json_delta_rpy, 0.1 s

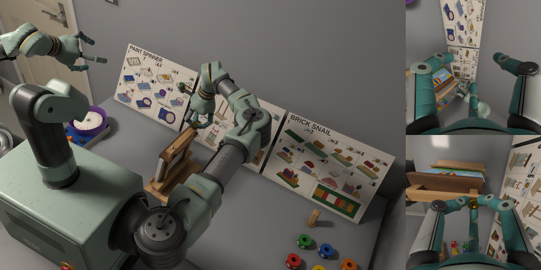R 598 -3 299, 1 21 -98, 86 -50 -10, 18, tips 0 -17 146, 15 8 146, -15 10 146. L 507 361 502, 81 -14 -58, 56 51 66, 82, tips 0 49 147, 42 -24 147, -42 -24 147. Camera -224 -400 1129, 65 29 -70, 46 -88 7

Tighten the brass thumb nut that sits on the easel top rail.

{"right": {"position": {"x": -0.4, "y": -0.5, "z": 0.1}, "rotation": {"roll": -0.1, "pitch": 2.4, "yaw": -11.8}, "grip": 0.02}}
